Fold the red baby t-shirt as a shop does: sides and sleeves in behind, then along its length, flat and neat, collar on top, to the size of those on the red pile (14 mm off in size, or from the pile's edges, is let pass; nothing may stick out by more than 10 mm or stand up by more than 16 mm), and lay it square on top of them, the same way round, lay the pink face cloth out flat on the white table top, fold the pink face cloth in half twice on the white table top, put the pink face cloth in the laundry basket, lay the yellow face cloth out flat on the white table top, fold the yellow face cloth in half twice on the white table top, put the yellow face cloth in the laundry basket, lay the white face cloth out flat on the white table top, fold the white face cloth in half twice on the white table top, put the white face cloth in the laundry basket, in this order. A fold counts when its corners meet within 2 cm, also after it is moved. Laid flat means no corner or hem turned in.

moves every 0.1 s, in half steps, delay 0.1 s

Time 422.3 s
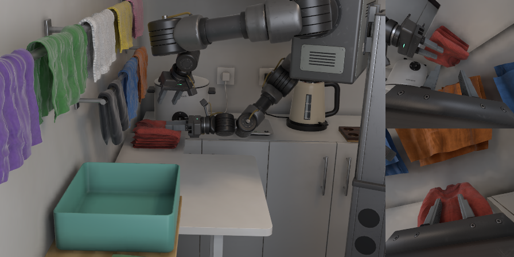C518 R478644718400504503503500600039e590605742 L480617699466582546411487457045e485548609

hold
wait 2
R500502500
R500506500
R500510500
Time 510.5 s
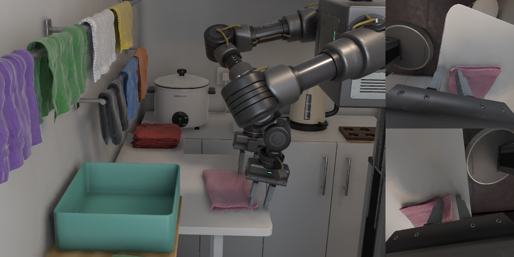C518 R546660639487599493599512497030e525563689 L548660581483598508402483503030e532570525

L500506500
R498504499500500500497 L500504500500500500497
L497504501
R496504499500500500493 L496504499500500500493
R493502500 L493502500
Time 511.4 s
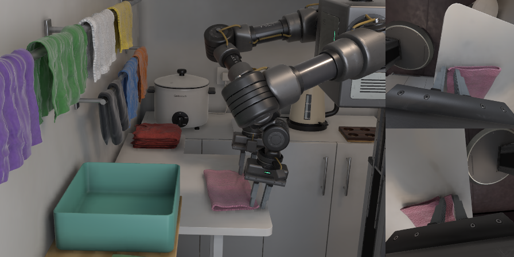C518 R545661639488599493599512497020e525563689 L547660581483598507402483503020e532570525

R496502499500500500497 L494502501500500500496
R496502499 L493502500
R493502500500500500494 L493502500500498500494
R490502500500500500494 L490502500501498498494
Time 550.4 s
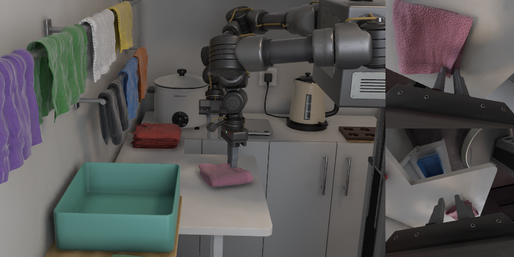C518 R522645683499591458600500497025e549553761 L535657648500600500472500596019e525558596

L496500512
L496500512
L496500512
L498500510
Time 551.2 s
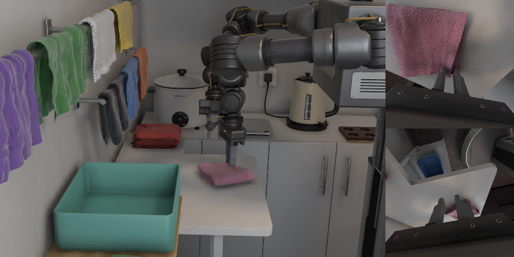C518 R522645683499591457600500497025e549553761 L534657651500600500472500596019e526559599

L501492498504500501500
L502478497509500501520
L502468494510500502500
R500498500 L500466493510498502511
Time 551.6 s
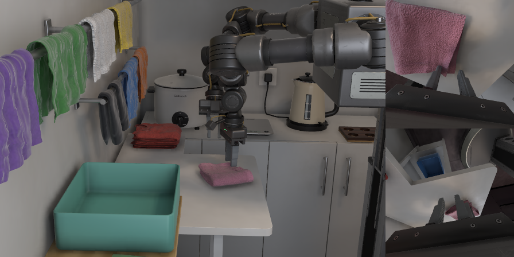C518 R522645683499590457600500497025e549553761 L535655651499600503472497596039e525558597

L500466493509500504500
L502468494509500504510
L503468495510500502500
L502468494509500501500
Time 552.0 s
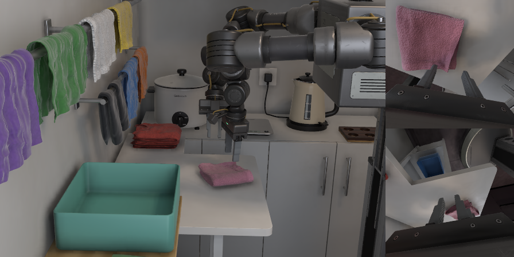C518 R522644683499590457600500497025e549553761 L535649650497599510472490595060e523554591

L501478496506500502500
R501500498
hold
hold
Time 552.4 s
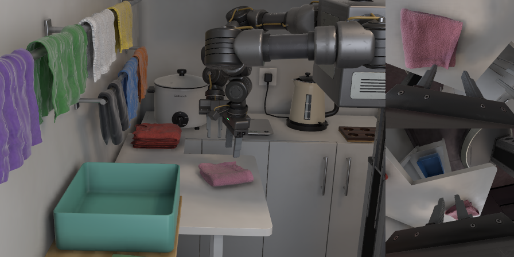C518 R522644683499591458600500497025e549553761 L535645649496599513472486595060e522552587

hold
R503500492499488504500 L498496474500502500500
R509500484500474510500 L495490451501504498500
R510502478501464513500 L492486434503504499500
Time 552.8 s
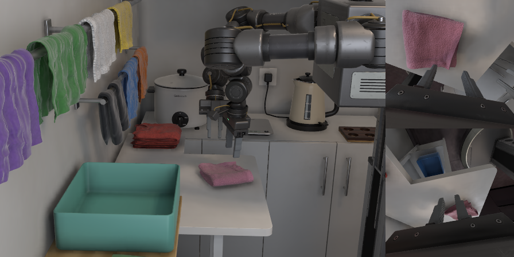C518 R523644683499590457600502502025e549553761 L535645647496599513473486595060e521552586

R510500475501464513503 L492486434503506499500e491484433
R510500478501464513500 L494488432502506501500e492480431
R511500481501464513500 L494488435500506500500
R513502482499464512500 L494488435500504500500
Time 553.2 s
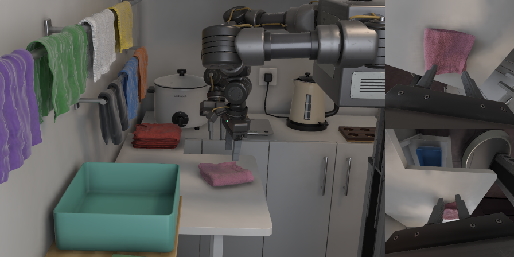C518 R525645678501591458596510526028e547553758 L533642633496599515476485596060e519549572

R510500478499464512500 L493486437503506499500
R510502478501464513500 L494488435
R510502478501464513500 L494488435503506499500
R512502479501464513500 L492488434500506500500
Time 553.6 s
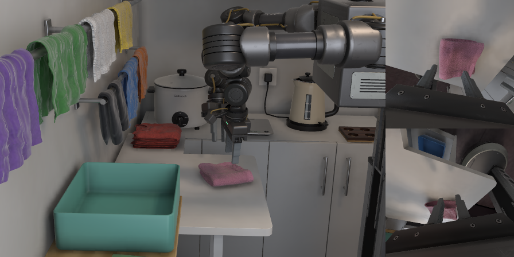C518 R527645674504591459586518548028e544553755 L532640621497599516479483596060e519547558

R511502481499466512500e483492479 L493488437500506500500
R508502481499466512500 L496490446500504500500
R508504481498466513500 L498494454
R508506479498464513500 L497498459502502501500
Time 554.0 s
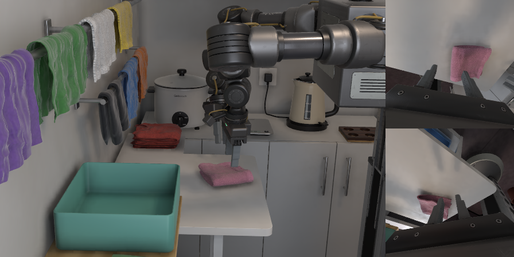C518 R529646671506591460570525567028e541552751 L531637610497598517483483597060e521545544

R509508480498464513500 L497500462e511494459
R506508480499466512500 L498500464500502500500
R508506479499466512500 L496498463501502498500
R506506480498466513500 L497498462
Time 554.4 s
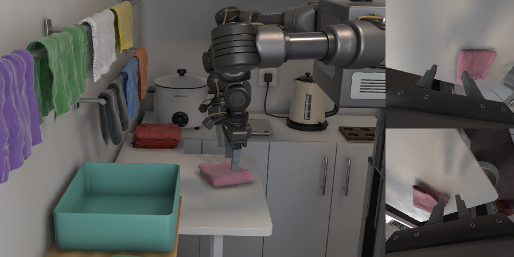C518 R530647667508591460550531581028e538552747 L531637602497598518484482597060e524544536

R509508480496464512500 L499498460502502501500
R509508480496466512500 L499498463502502501500
R508506481499466512500 L497498462
R506506480499466512500 L496498463500502500500
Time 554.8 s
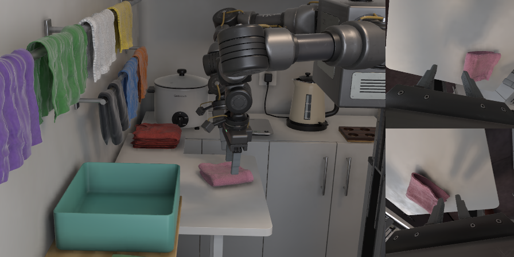C518 R532648663510592461527536590028e536553743 L530637595497598519485481597060e527544527

R506506480498464513500e485494473 L497498462500504500500
R508508479496464512500 L497498462
R508506481498466513500 L497498462503502499500
R509506480499466512500 L499498463503502499500
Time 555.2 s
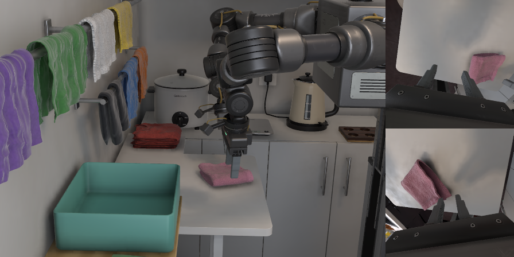C518 R533650659511592462501538593028e533553738 L529637587498598519487481597060e531543519

R508506481498464513500 L499498463
R508508479496464512500 L497498462500502500500
R505508482498468510500 L498500464500502500500e523494467
R505506489500480507500 L499500477e515490479
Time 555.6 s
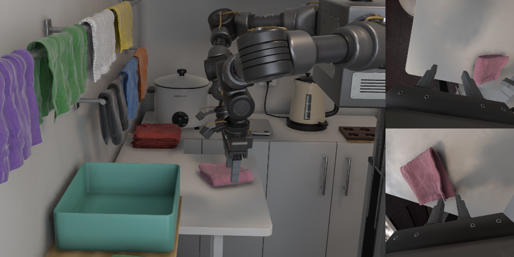C518 R534651655512592464476538589028e531553733 L529636580498598521488479597060e536544511

L500500490e506494492
hold
hold
R500500500
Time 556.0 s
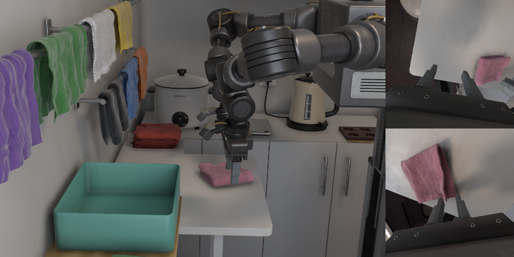C518 R535652654512593465470537588028e530553730 L529636578498598521489479597060e538542508

hold
hold
R501498498
hold
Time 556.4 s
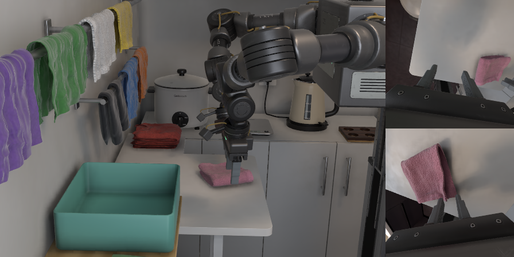C518 R535652654512593465470537588028e530553730 L529636578498598521489479597060e538543508

hold
hold
R498510499500498500500
R500522500
R500530500
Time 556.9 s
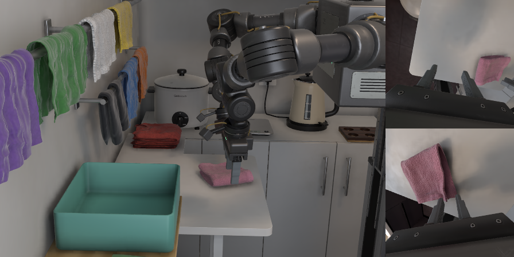C518 R535653653513593465470537588028e530554730 L529636578498598521489479597060e538543508

R500528500
R500520500
R500514500
R500510500
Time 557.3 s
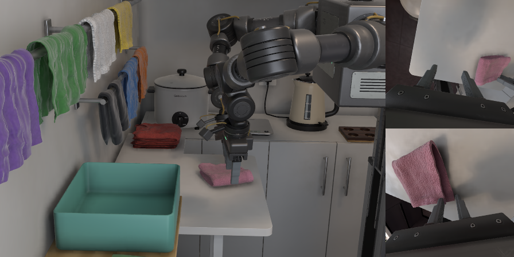C518 R535658653513593465469538587028e530558729 L529636578498598521489479597060e538543508

R500510500
hold
hold
hold
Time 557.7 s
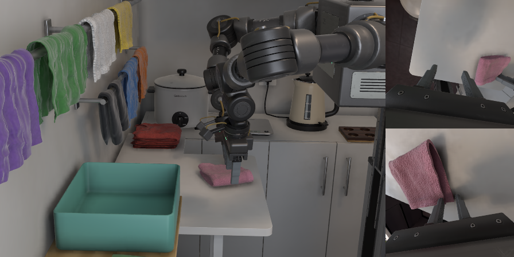C518 R535659653513593465469537587028e530559729 L529636578498598521489479597060e538543508

hold
hold
R501502503
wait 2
R503500499497500501496
R504500498496500499492
R503500495
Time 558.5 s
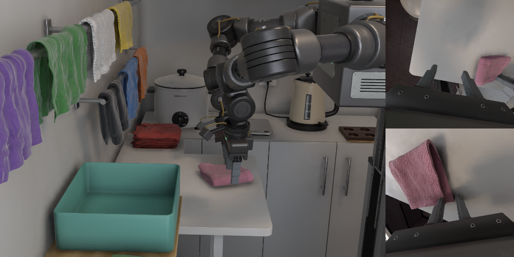C518 R535659654512593464469538587028e530559730 L529636578498598521489479597060e538543508

R502498494497500498493
R502496494500500500500
R502496494506500502495
R502498494511500505500
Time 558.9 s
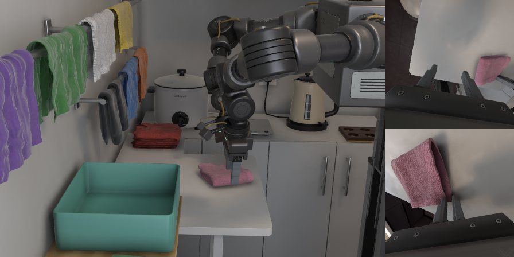C518 R535659653513592462470540586013e531560730 L529636578498598521489479597060e538543508

R502498494515500506495
R502498494517500507500
R502496494517500504500
R502498497512500504500
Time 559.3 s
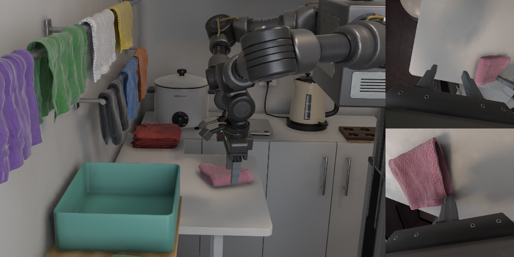C518 R536658652510595471468531590000e528558723 L529636578498598521489479597060e538543509

hold
hold
R500500500502500501500
R500500500512500504500e489484463
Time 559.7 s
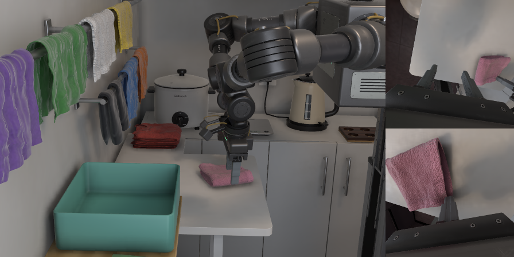C518 R536658651508597476468525591000e526556719 L529636578498598521489479597060e538543509

R501500498523500509500
R501500498532500510500
R501500496534500511500
R499498497534500511500
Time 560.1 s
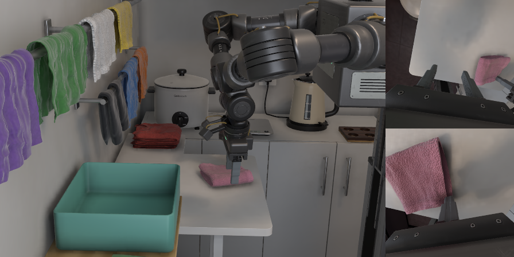C518 R536658651504599488467513594000e524553708 L529636578498598521489479597060e538543508

R500498500534500511500
R502498501534500511500
R500498500535500512500
R501496498535498512500
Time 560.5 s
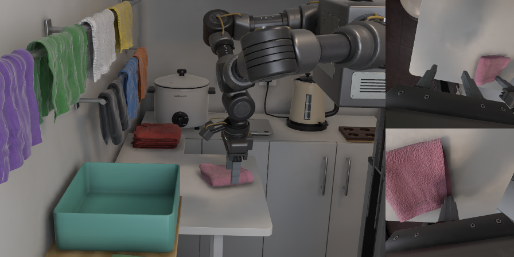C518 R536658651497599511467489594000e523551688 L529636578498598521489479597060e538543508

R501496498534500511500
R501496498532500513500
R501496498531500512500
R501496498521500508500
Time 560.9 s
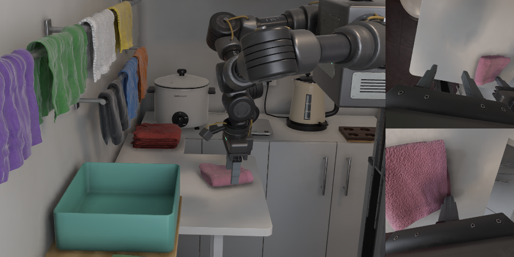C518 R536657651489594533469465589000e527552669 L529636577498598521489479597060e538543508

hold
hold
hold
hold
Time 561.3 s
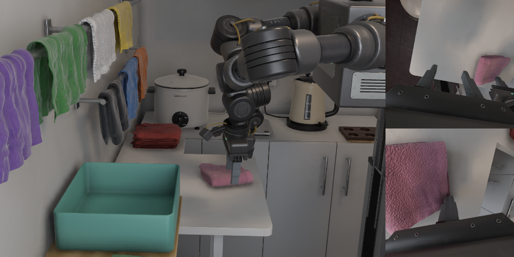C518 R536657650486590542470456585000e530553661 L529636577498598521489479597060e538543508

hold
R500492500492500497500
R500484500486500495500
R499476502480500494500
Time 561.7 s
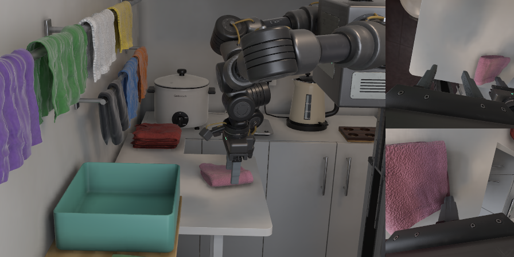C518 R536656650486590540470457585000e529553662 L529636577498598521489479597060e538543508

R501478503479500492508
R499484504474500492500e479474576
R499492504469500488512e481480591
R498494506465500488500
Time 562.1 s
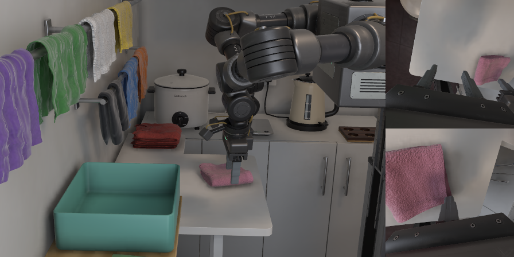C518 R536653651490596527468472590002e525547675 L529636578498598521489479597060e538543508

R497494508465500488505
R499496509465500488500
R497494508465500488506
R498492506463500487500
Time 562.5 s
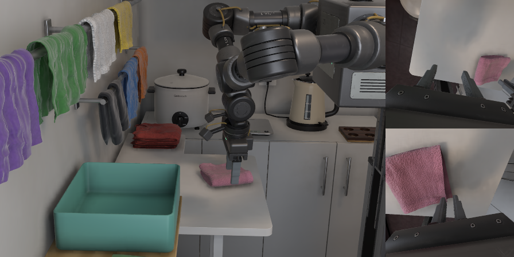C518 R536651652498600504467495594017e523546696 L529636578498598521489479597060e538543508

R498492506465500488506
R498492506465500488500
R497492508466500489500
R498494506477500491500
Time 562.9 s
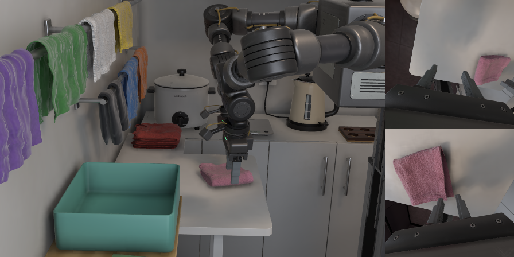C518 R535650653507598481467520592029e526549718 L529636578498598521489479597060e538543508

hold
hold
hold
hold
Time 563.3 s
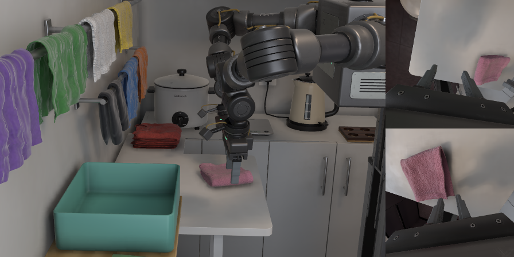C518 R535649654510595471468531590029e528551727 L529636578498598521489479597060e538543508

R488502496490500498503
R476504493480500494507
R467504492474500492500
R465502490472500491503
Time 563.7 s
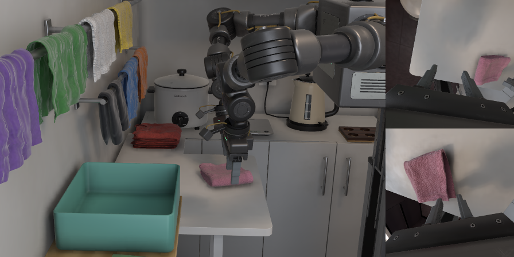C518 R533650653512593465469537588036e529553730 L529636578498598521489479597060e538543508

R466500489472500491500
R465500488472502491503
R466502489474502492500
R467502492474500492500
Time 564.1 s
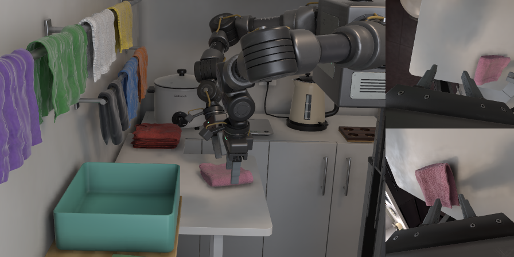C518 R526650651518584449472554579042e533558736 L529636578498598521489479597060e538543508

R479508495477500491500
R490514498480500494500
R498518499483500496500
R500518500483500496500
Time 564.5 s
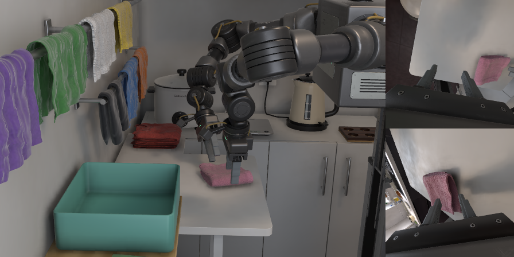C518 R521651649522574437476567570042e535564738 L529636578498598521489479597060e538543508

R501518498485500494500
R502518501485500494500
hold
R499504502496502499500
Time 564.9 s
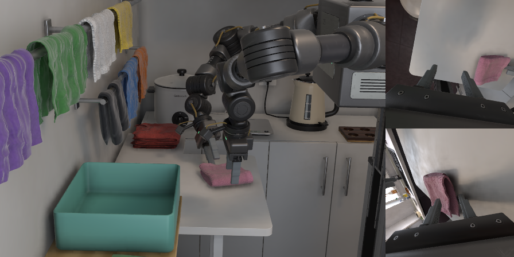C518 R522655649525566429478575562042e537570739 L529636578498598521489479597060e538543508

hold
hold
R493500493506500502503
R482500487510500502505
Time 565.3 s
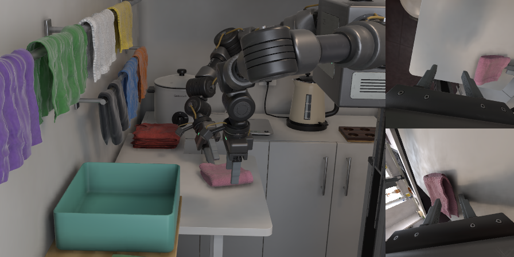C518 R521655649525564428479577561042e538572740 L529636578498598521489479597060e538543508

R475500483512500504500e475478466
R471502482513500506503e476480464
R472500481513498506500 L498500499
R472502481511498505500
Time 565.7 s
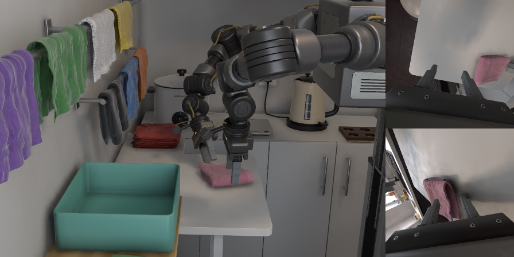C518 R518655647523570433477571566050e534568735 L529636578498598521489479597060e538543509

R486500485508500503500
R498500489
R506500487
R505500489500500500500
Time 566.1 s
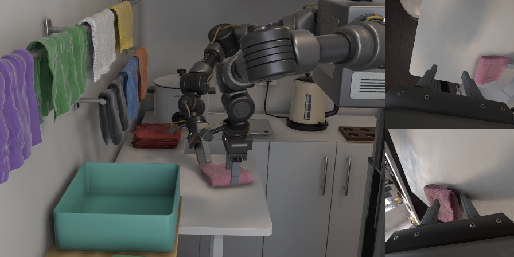C518 R514655644522574437475567570050e532566730 L529636577498598521489479597060e538543508

R505500486
R505500486
R505498486
R505494489
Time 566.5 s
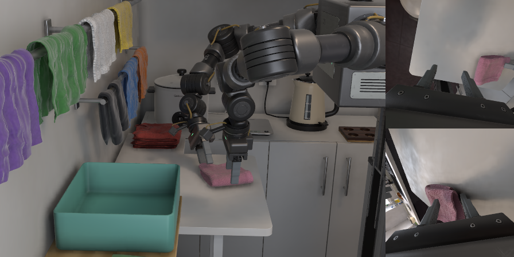C518 R515655641522574437475567570050e531567728 L529636578498598521489479597060e538543508

R504492491
R504492491
R504492488
R504492488
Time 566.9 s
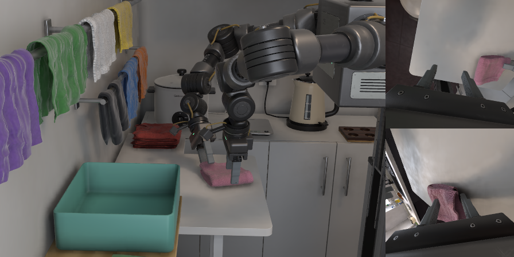C518 R516654639522574437475567570050e531567727 L529636578498598521489479597060e538543508

R503494492
hold
hold
hold
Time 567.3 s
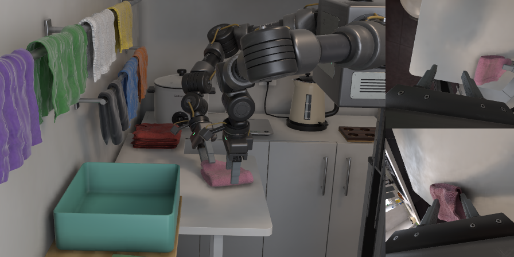C518 R517653638522574437475567570050e531566727 L529636578498598521489479597060e538543508

R497502501509500504495
R494506501518500505490
R493506500524500507500
R494508501524500507481
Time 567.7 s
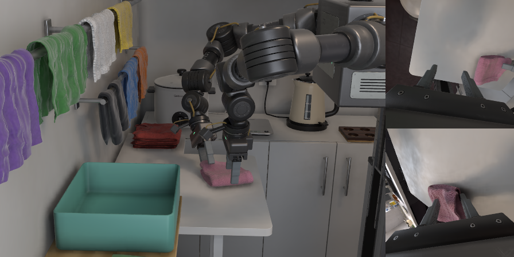C518 R516654638520579442474561575042e530565725 L529636578498598521489479597060e538543508

R497506505517500507500
R497508508509500504490
R498508510506500502500
R498506510504500501490
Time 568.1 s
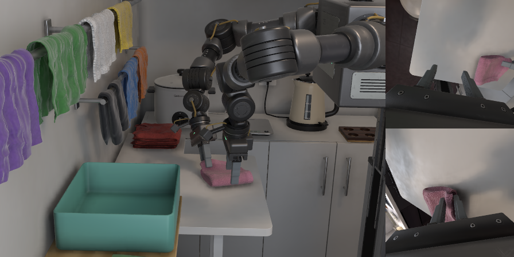C518 R515655639517586451472552581020e528562720 L529636578498598521489479597060e538543508

R498506510
R496506509502500501495
R497506508502500501495
R497504508
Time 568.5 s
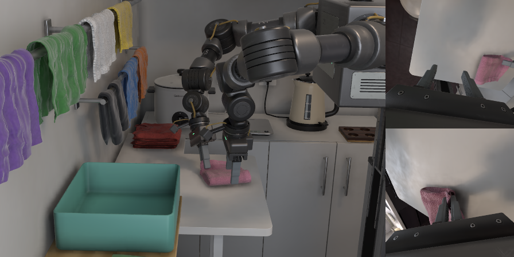C518 R514656640517587453471550582007e527562720 L529636578498598521489479597060e538543508

hold
R499502504
hold
hold
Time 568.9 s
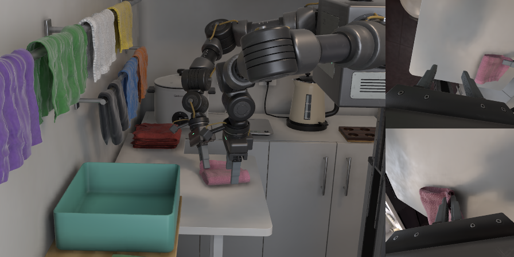C518 R514657641516587453471550582007e528562720 L529636578498598521489479597060e538543508

hold
R501482498503500499500
R503464495506500502500
R504452488508500503500
R506452485508500503500
